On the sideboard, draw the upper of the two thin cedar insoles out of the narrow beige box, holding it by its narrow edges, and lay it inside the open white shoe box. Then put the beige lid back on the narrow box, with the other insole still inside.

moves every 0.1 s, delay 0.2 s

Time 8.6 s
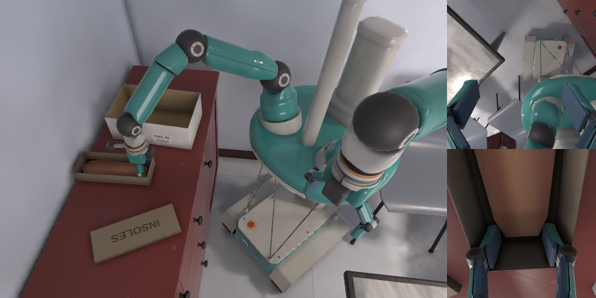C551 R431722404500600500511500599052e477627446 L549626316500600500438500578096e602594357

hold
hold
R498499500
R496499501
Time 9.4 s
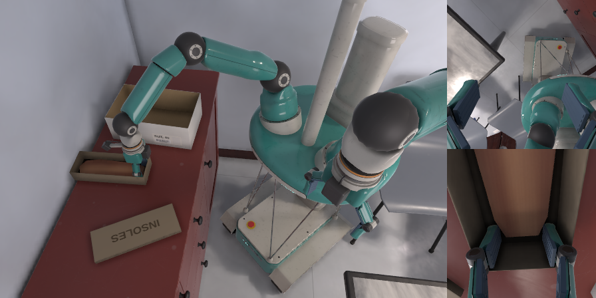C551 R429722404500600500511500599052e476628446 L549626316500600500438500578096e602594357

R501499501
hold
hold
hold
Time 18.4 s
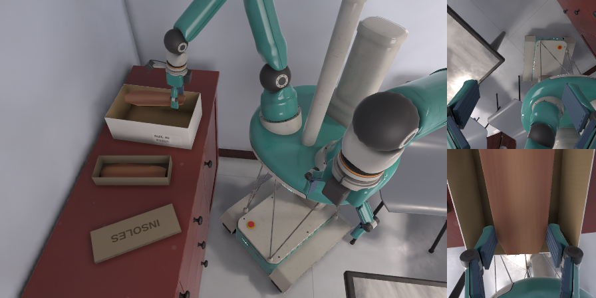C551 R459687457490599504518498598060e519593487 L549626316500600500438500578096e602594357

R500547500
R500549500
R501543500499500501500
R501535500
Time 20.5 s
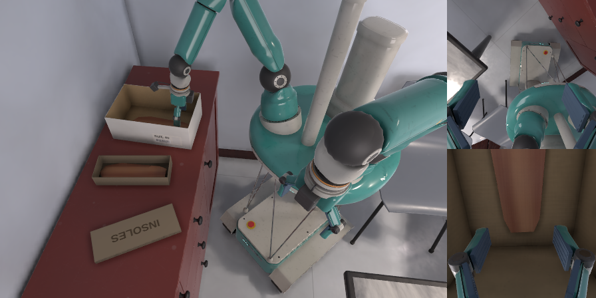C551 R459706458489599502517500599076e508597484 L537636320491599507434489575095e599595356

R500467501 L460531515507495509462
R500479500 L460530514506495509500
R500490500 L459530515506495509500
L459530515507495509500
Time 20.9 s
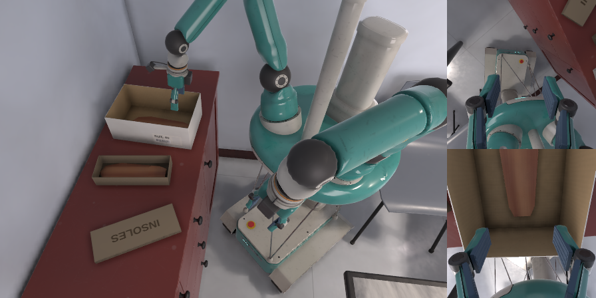C551 R459687457489599502517500599076e519593488 L519650326478597515431474568045e594597354

L460530514507495509500
L460530514506495509500
L460530514506495510500
L459530514506495510500
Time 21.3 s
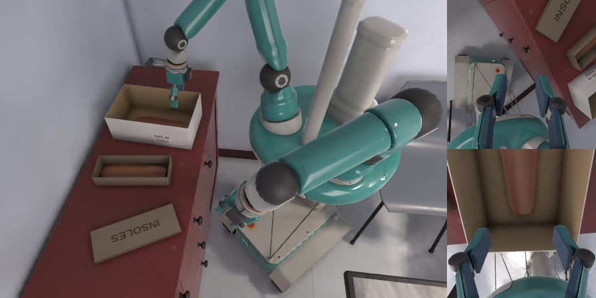C551 R459685457489599502517500599076e520593488 L503662332467592521430461560036e585600351

L460530514506495509500
L460530514507495509500
L460530514507495509500
L460530514506495509500
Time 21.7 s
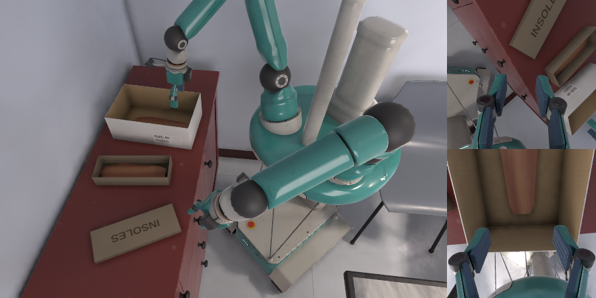C551 R459685457489599502517500599076e520593488 L483678339452584527433445550036e575606348

L459530514506495509500
L459530514506495510500
L459529514506495510500
L460528514506495509500
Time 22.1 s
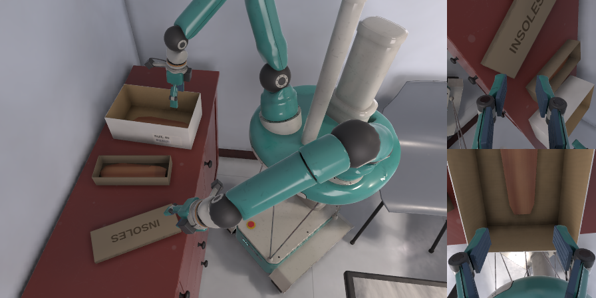C551 R459685457489599502517500599076e520593488 L466692345441574531437433539036e562616346

L462526513505495508500
L466522512505496508500
L475515508504497506500
L485508504502498504500
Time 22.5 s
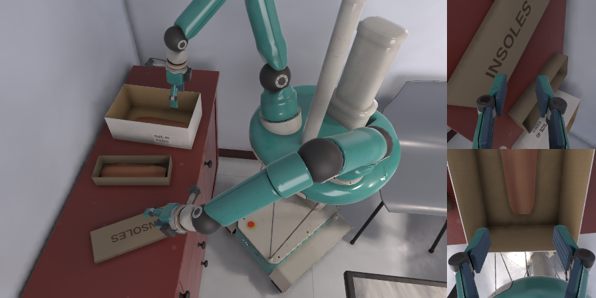C551 R459685457489599502517500599076e520593488 L448705351430563533443423528036e548630346

L493501502
hold
hold
hold
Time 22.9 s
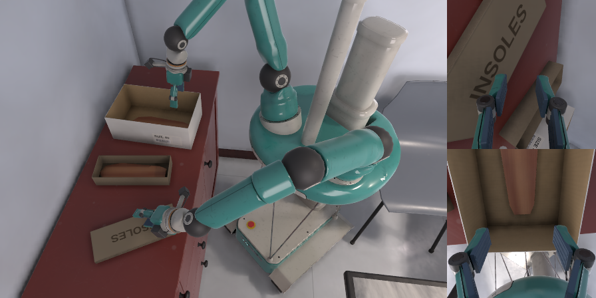C551 R459685457490599502517500599076e520593488 L441710353425558533447418523036e543637347

hold
hold
L500497500
hold
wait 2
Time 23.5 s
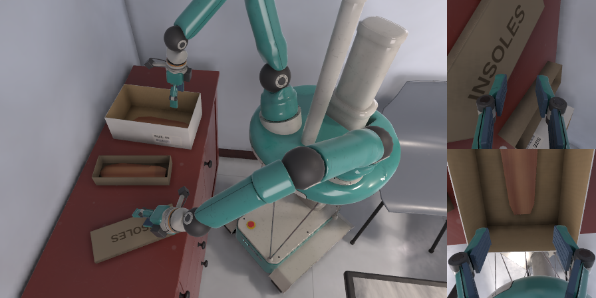C551 R459685457490599502517500599076e520593488 L441710353425558533447418523036e543637347

L501503501
L501508501
L501512500
L501513500
L501512500
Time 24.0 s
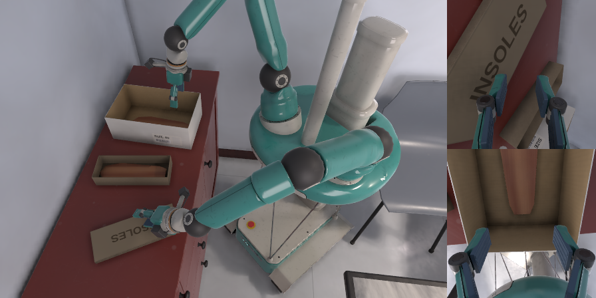C551 R459685457490599502517500599076e520593488 L441712354425558533447418523036e543638347

L501509500
L506506500
L513504500
L523501498
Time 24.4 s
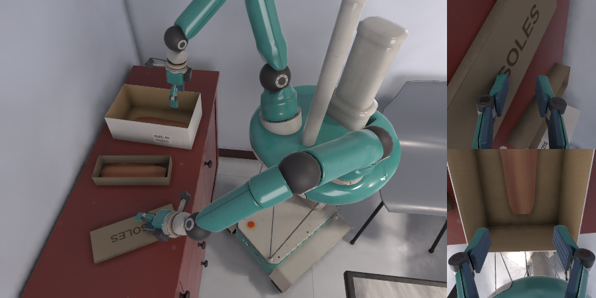C551 R459685457489599502517500599076e520593488 L441717353425557533447418523035e542641346

L530500497
L526499498
L517498499
L509494500
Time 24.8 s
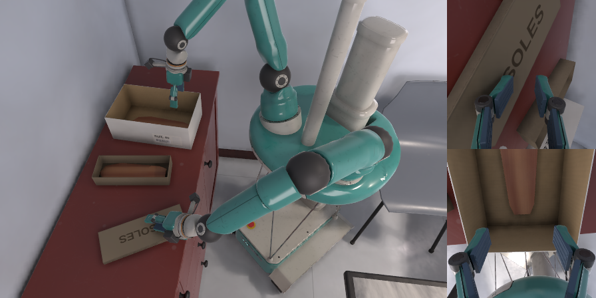C551 R459685457490599502517500599076e520593488 L450718352425557533447418523034e546636343

L505490499501500501500
L511490498502500504500
L521493496503500507500
L532496494505500511500
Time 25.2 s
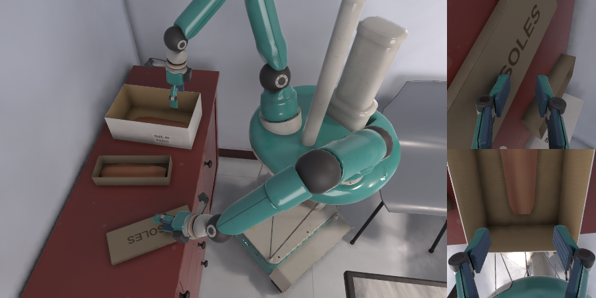C551 R459685457490599502517500599076e520593488 L455716352425557533448418523035e550633342

L539499492507500515500
L543500491507500516500
L544501491507500516500
L541503492507501516500
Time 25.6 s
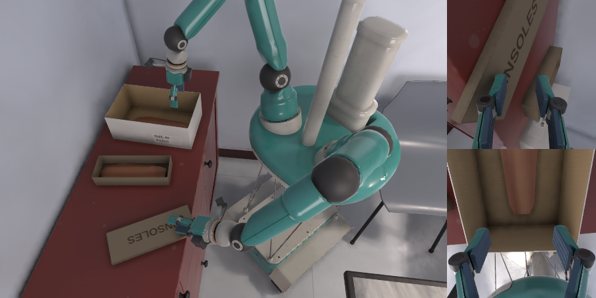C551 R459685457490599502517500599076e520593488 L467714349417542536462409516036e558632335

L535508493507501516500
L523518496507501515500
L511524499506501513500
L504521500504500510500
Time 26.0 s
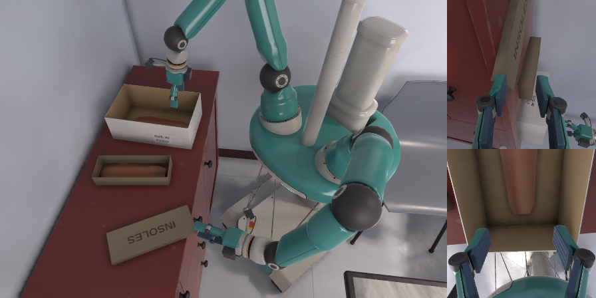C551 R459685457490599502517500599076e520593488 L485716346409517539484401507036e567641323

L502513501502500506500
L501506501
hold
hold
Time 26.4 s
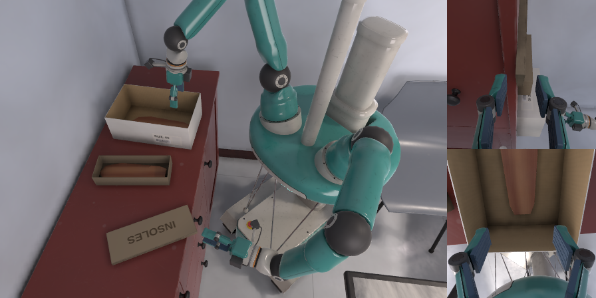C551 R459685457490599502517500599076e520593488 L488725345408500540500400500036e567657318

hold
L496498502
L491498504
L487499506
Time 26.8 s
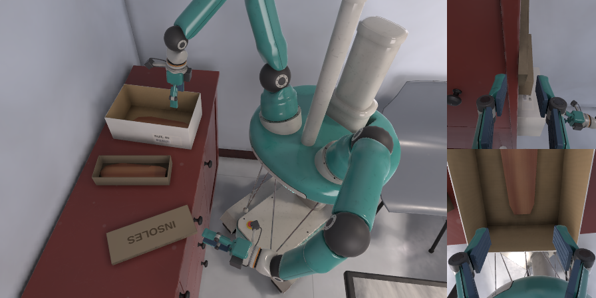C551 R459685457490599502517500599076e520593488 L488726345408500540500400500036e567658318

L485499506
L487498506
L490498504
L495499503
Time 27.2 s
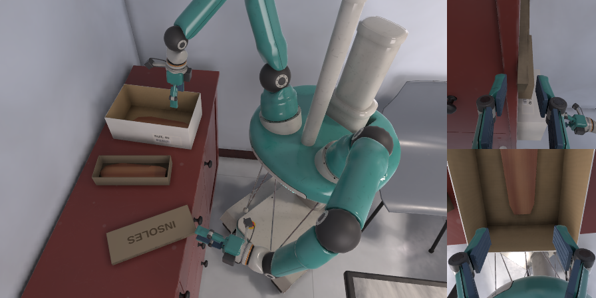C551 R459685457490599502517500599076e520593488 L482726348408500540500400500036e562658321

hold
hold
L501498500500500500474
hold
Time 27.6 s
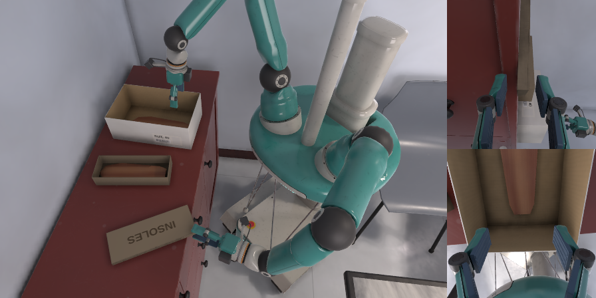C551 R459685457490599502517500599076e520593488 L480726349408500540500400500036e560659322

hold
L500499500
hold
hold
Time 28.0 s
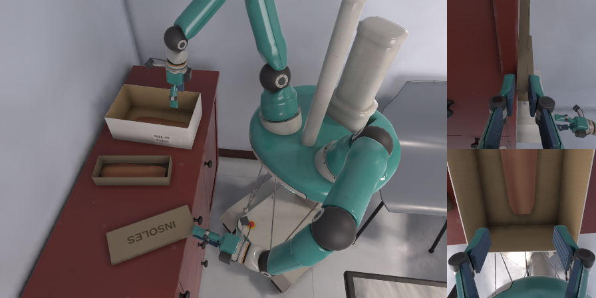C551 R459685457490599502517500599076e520593488 L480726349408500540500400500016e560658322

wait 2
L500494500
L500486500
L500473501
L499463503
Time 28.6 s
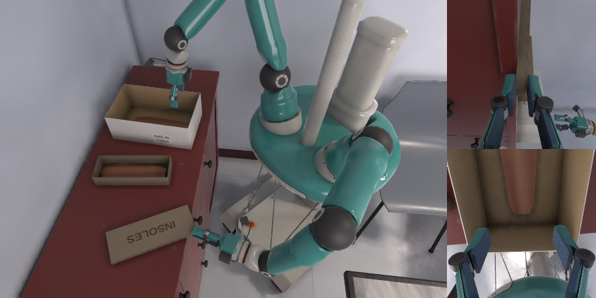C551 R459685457490599502517500599076e520593488 L480725348408500540500400500013e560658322

L493460513499503500500
L486463524499506499500
L479474534498509498500
L475484540497511497500
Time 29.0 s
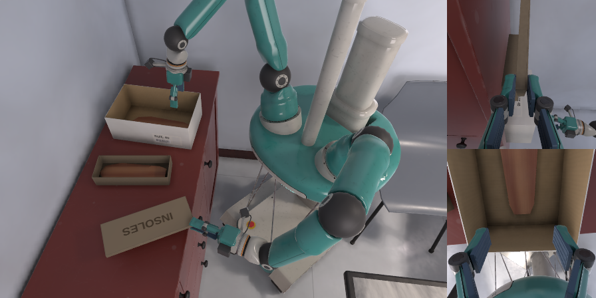C551 R459685457490599502517500599076e520593488 L479711351409501541499400501013e561645325

L474489543497511497500
L474491544497511497500
L474491544497510498500
L474491542497509498500
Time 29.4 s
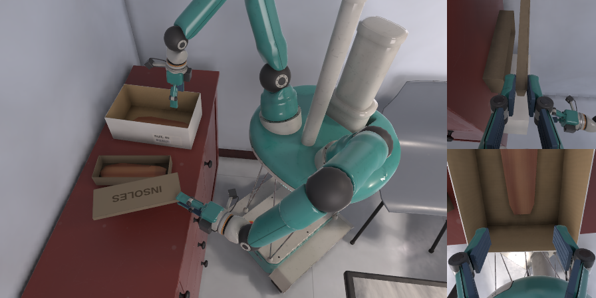C551 R459685457490599502517500599076e520593488 L468703367416507555495400505013e554637335

L477494539497509497500
L480497534498509497500
L486500524498507498500
L492502514499504499500
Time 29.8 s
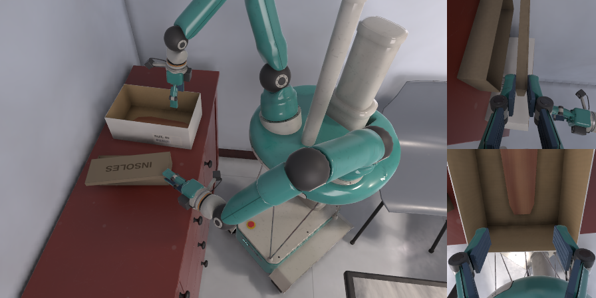C551 R459685457489599502517500599076e520593488 L457700386426513566492401511013e544636347

L497501506
hold
hold
L501498500499500500500
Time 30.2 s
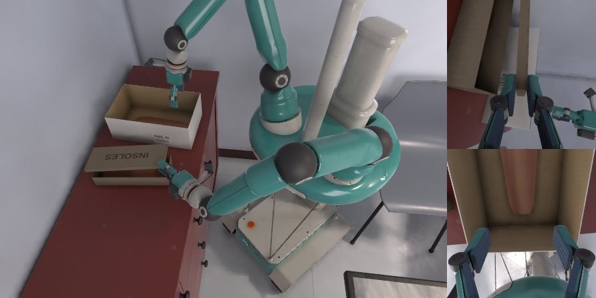C551 R459685457490599502517500599076e520593488 L452701393431516571490401513013e540638351

L501499500498500499500
L501503500
L501508500
L502510499
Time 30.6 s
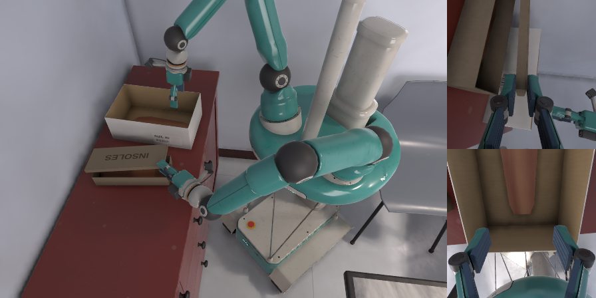C551 R459685457490599502517500599076e520593488 L452701393431518571490402514013e540637351

L502509498
L503505498
L504502497501500500500
L503501497502500500500
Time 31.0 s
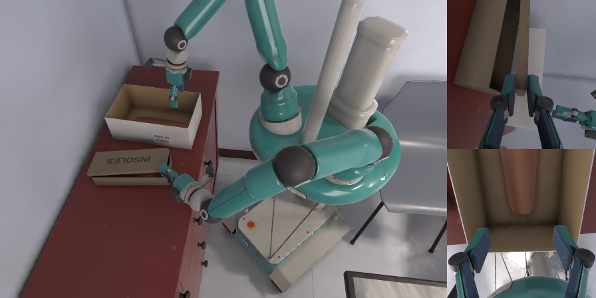C551 R459685457490599502517500599076e520593488 L453705392431518571489402514013e539640351

L502502499504500500500
L501503500507499499500
L501504500508499499500
L502503499506499500500
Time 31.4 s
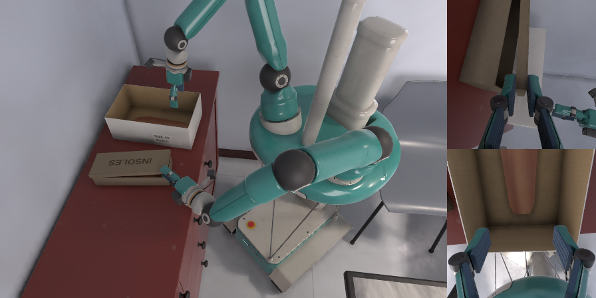C551 R459685457490599502517500599076e520593488 L454707391431515571489401511013e539642349

L501501500504500500510
L501500501502500500506
hold
hold
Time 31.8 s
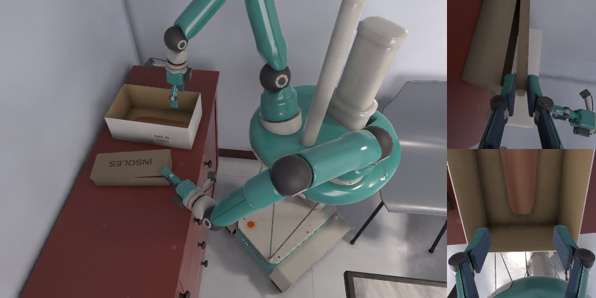C551 R459685457490599502517500599076e520593488 L454709391431509572488401501014e539646348

hold
hold
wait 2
L503497498
L505497495
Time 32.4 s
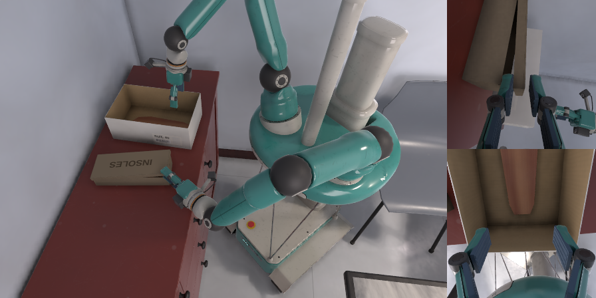C551 R459685457490599502517500599076e520593488 L454709391431509571488401501020e538646348

L506500494499500499500
L505504496
L503509498499500499500
L502514499498500498500
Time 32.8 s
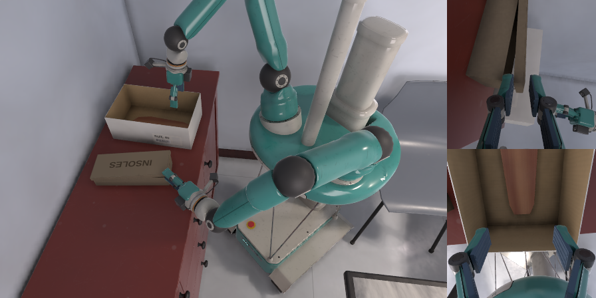C551 R459685457490599502517500599076e520593488 L456709389431510571488401502020e540645347

L501514499
L502511499499500499500
L507505500
L511496501499500499500
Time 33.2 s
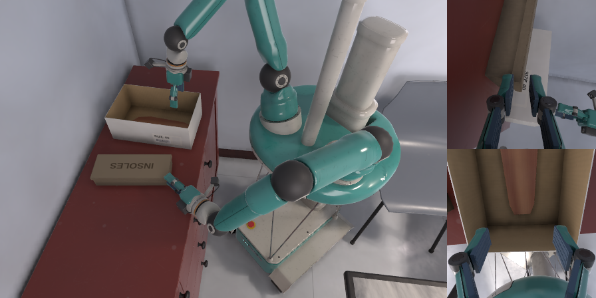C551 R459685457490599502517500599076e520593488 L457715389431513571486401504020e539648346

L510481500497500498500
L505469501494501497500
L491469508492501496500
L475476515491501495500
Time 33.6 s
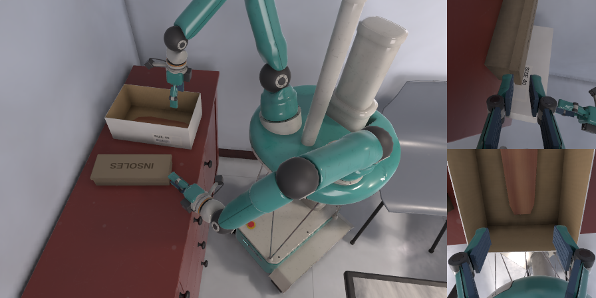C551 R459685457490599502517500599076e520593488 L460711388431517571483402507020e541644345

L463488519491501494500
L458497521491501495500
L459500521491500495500
L464500519493500496500
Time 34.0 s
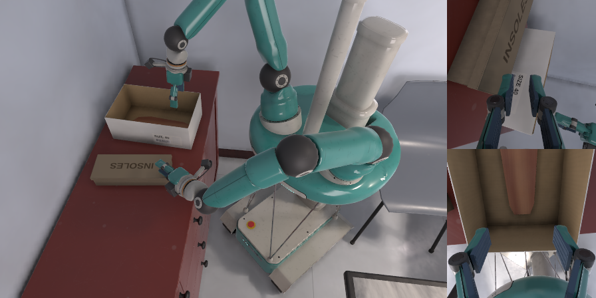C551 R459685457489599502517500599076e520593488 L448703395435532569476405520020e540635354

L475500513495500498500
L485500507497500498500
L494499503
L499499502
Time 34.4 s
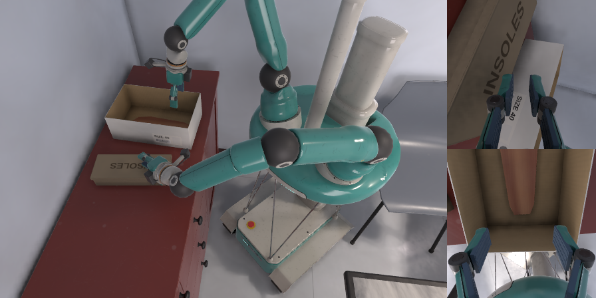C551 R459685457489599502517500599076e520593488 L435703402437541566471409530020e533640364

hold
hold
hold
hold
hold
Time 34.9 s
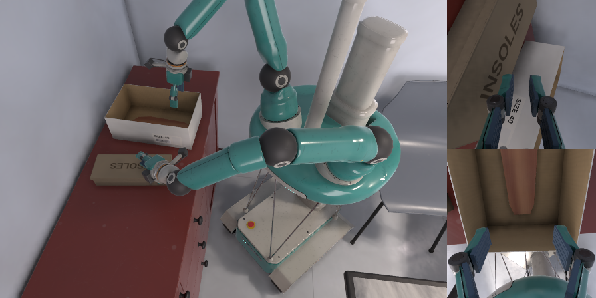C551 R459685457490599502517500599076e520593488 L434703402437542565470409530020e532642365

L500500500
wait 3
L501503501
L501508501
L501512500
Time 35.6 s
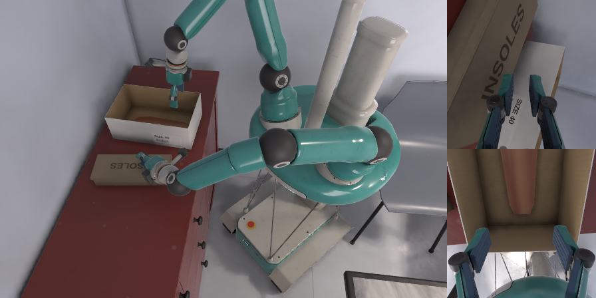C551 R459685457490599502517500599076e520593488 L434704402437542565470409530020e532642365

L500513500
L500512500
L501511500
hold
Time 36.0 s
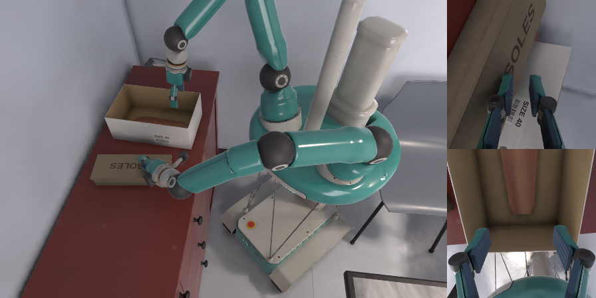C551 R459685457490599502517500599076e520593488 L434709402437542565470409530019e531645365

L500504501
hold
hold
L500498501
L500492501
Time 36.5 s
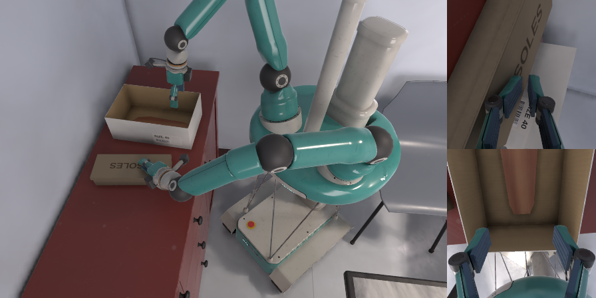C551 R459685457489599502517500599076e520593488 L434711402437542565471409530016e530647365

L500480501
L502470499499500500540
L508465492499500500540
L514464486500500500540
